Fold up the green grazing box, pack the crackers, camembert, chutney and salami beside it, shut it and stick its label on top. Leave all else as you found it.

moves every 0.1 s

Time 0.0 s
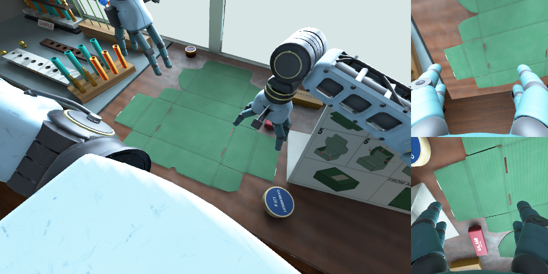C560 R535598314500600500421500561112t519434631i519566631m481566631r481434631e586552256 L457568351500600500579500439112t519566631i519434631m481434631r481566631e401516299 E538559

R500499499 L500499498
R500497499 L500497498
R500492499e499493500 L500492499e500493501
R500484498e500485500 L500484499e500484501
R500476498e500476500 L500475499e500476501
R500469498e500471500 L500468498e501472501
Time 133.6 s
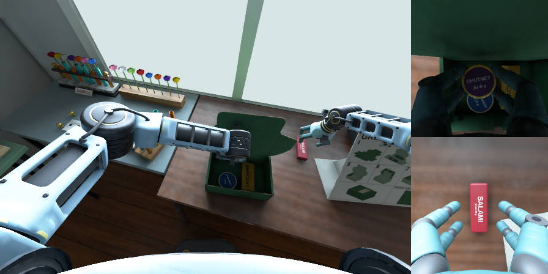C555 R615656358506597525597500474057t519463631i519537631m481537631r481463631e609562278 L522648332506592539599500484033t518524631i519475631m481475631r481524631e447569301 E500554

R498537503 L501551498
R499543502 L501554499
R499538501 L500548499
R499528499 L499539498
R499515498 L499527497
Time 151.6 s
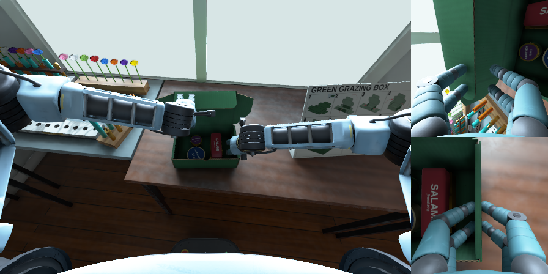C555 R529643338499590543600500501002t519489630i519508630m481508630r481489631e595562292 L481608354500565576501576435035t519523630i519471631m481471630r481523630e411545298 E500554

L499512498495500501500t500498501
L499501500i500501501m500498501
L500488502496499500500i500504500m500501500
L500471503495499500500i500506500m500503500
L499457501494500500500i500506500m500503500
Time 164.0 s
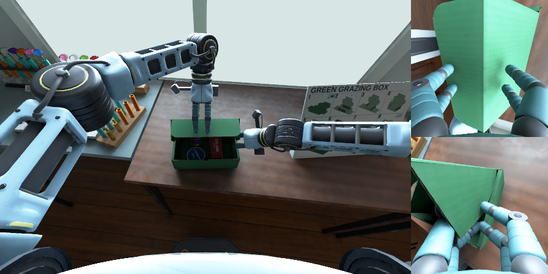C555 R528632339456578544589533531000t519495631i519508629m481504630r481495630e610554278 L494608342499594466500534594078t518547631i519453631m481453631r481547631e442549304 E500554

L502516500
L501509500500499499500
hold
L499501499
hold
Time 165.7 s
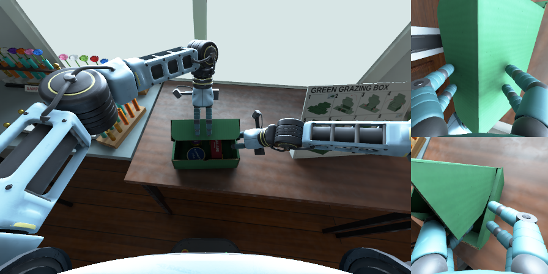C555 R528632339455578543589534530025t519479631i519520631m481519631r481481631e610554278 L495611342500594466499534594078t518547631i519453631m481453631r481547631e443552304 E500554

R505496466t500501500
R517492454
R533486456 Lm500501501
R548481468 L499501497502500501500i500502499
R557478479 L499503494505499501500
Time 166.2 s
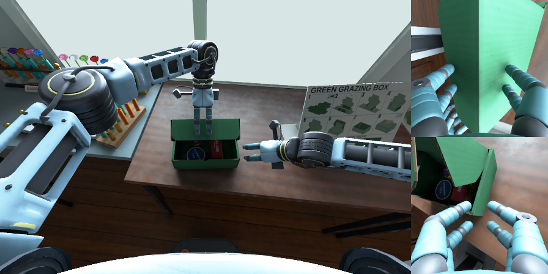C555 R540628324456578544589533530024t519480631i519520631m481520631r481480631e620554261 L495611342500594467498533594077t518547631i519454631m481453632r481547631e443552304 E500554

R556479487 L499508489511499500500m500500499
R549481492 L499514482517499500500m500500499e466490500
R535486494 L498519478520500500500i500500501e464488498
R520491497 L498521478521500500500
L499518481517500500500t500499500i500499501
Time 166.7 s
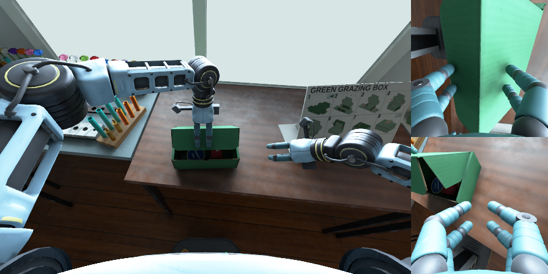C555 R556621322455578543589534531024t519480631i519520631m481520631r481480631e624556239 L495618336499600492498508600078t518548631i519454631m481453631r481548631e431548304 E500554

L499511488511500499500
hold
Lr500498500
hold
Lm500500501
Lt500498501
Lr500497501
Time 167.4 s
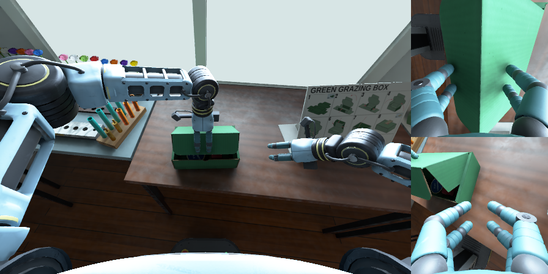C555 R557621322455578543589534530024t519480631i519520631m481520631r481480631e624556238 L495620334500600498498502600079t518548631i519453631m481452631r481548631e427547303 E500554

hold
R499499498 Li500501500m500501500
Lt500495500i500508500m500508500r500491500
Lt500494500i500510500m500509500r500490500
Li500509500
Li500505500
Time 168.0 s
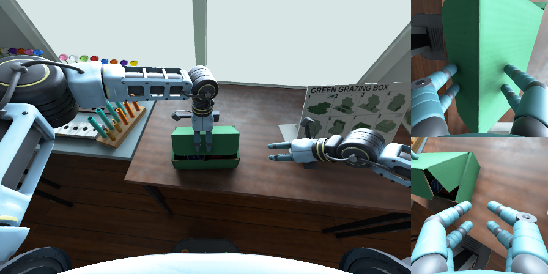C555 R557621321456578543589534530024t519480631i519520631m481520631r481480631e625556238 L495620334500600498498502600070t518545631i519458631m481458631r481545631e427547303 E500554

Lm500503500
hold
Lr500493500
L499501499505500500500
L499504500511500500500
L499508500517500501500t500497500
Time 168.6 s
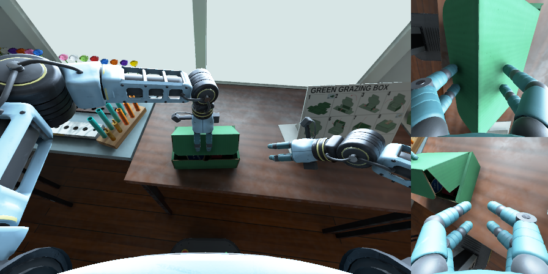C555 R557621321455578543589534530024t519480631i519520631m481520631r481480631e625556238 L495620334500600503498497600068t518543631i519459631m481459631r481542631e427546303 E500554

L499511499521500501500t500494500i500507500m500507500r500491500
L499514496522500501500t500494499i500509499m500509499r500491499
L499516494521500500500t500494499i500509499m500509499r500492499
L499517493519500500500
L499518492517500500500
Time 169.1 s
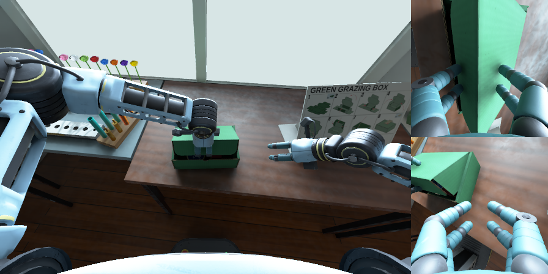C555 R557621322455578543589534530024t519480631i519520631m481520631r481480631e624556239 L495626334498595532497468595055t518536631i519465630m481465631r481536631e426544303 E500554

L499517492514501500500
L499516492511501500500i500503500m500503500
L499512493504500500500
L499508494495500500500
L499505494484500500500t500499500i500501500m500501500r500496500
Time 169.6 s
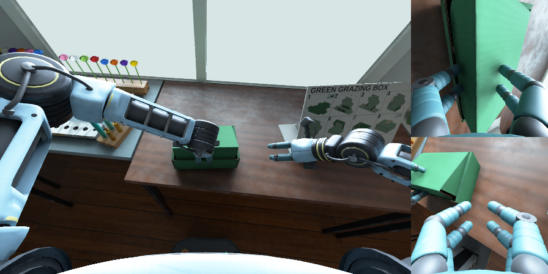C555 R557621322455578543589534530024t519480631i519520631m481520631r481480631e624556239 L495631331499591542498458591055t518537631i519465631m481465631r481536631e428546303 E500554

L499505494475500500500t500501500i500499500m500499500r500498500
L499507494472500499500i500498500m500498500r500499500
L499510493473500499500t500502500m500497500r500500501e502513501
L499512494478500499500t500498500i500500501m500501500r500497500
L500513495483500499500m500501500r500497500
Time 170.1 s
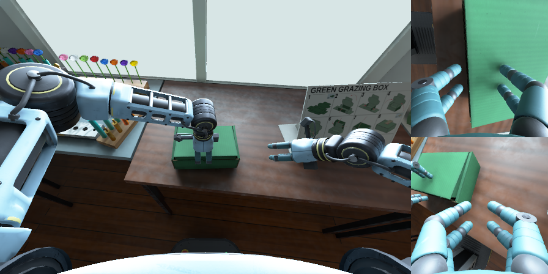C555 R557621321456578543589534530024t519480631i519520631m481520631r481480631e625556238 L495635328499600508498492600057t518537631i519464631m481464631r481539631e427550303 E500554

L500511496489500499500
L499509497493500499500t500501500i500498500m500498500r500499500
hold
Lr500498501
Lt500501501
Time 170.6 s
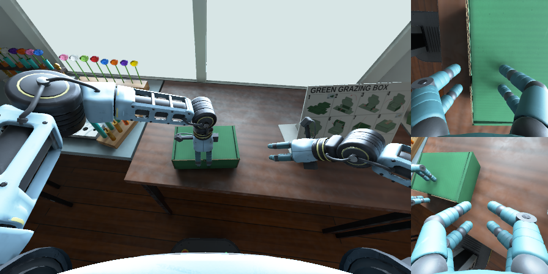C555 R557621322455578543589534530024t519480631i519520631m481520631r481480631e625556239 L495637328500600500498500600058t518537630i519463631m481463631r481539631e428553304 E500554

hold
hold
R499501495497500500500 L499490501499501501500t500488500i500512500m500512500r500488500
R499501490494500500500 L498477503500503500500
R499501484491500500500 L495465508507508494500t500488500i500512500m500512501r500488500
R499502480488500499500 L490461510515513487500i500506500m500505500r500489500
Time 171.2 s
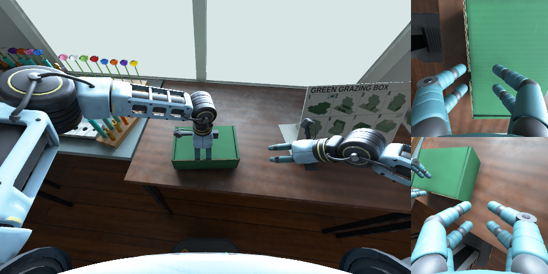C555 R557622319455581539589535528024t519480631i519520631m481520631r481480631e624556237 L495632329501600502501498600037t518526631i519473631m481473631r481529631e426550303 E500554

R499502477487500499500 L486468512521517482500t500495500i500506500m500505500r500494500
R498502477486500499500 L484477513524519479500t500499500i500502500m500502500r500498500
R499503477486500500500 L484485514525519477500t500495499i500508498m500509498r500493498
R500503478486500500500 L485490513526519477500t500499500i500501500m500501500r500498500
R500503480487500500500 L485492513526519477500t500495499i500507498m500506499r500493498
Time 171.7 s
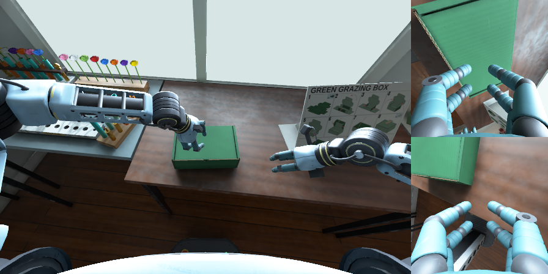C555 R557623310456587523589540521024t519480631i519520631m481520631r481480631e625556237 L490622336534589530520462590024t518520631i519480631m481480630r481520631e403548295 E500554

R500502483489499499500 L485493512526518477500t500501500i500499500m500499500r500501500
R499501489 L484494513526518476500
L484495514527517476500i500497501m500498501
R499500498499500500500 L483495514527517476500
L484496514527516477500
